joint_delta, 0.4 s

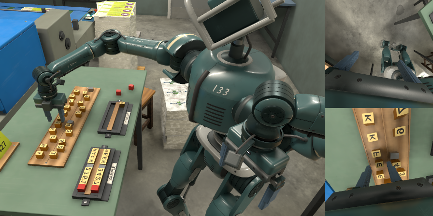R joints 88 59 -101 71 -87 78 -46, 517 -443 938, 0 0 -100, -85 52 0, 44. L joints 17 119 22 138 -42 92 -129, 223 273 1192, 0 0 -100, 0 -100 0, 110. Torso joints 444. Base. Camera 548 459 1639, -41 -67 -62, -87 50 4

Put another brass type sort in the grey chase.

R478493498495497477503492 L501499500501500501500500 B500500500
